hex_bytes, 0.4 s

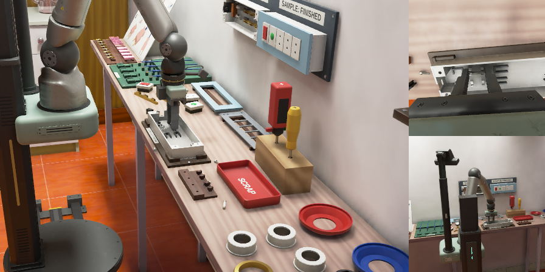R -73 585 1425, 0 100 0, 32 0 -95, 31. Base. Camera 619, 1 40 92, 100 -3 0

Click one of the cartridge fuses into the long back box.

8008007BC800800800D38800800800
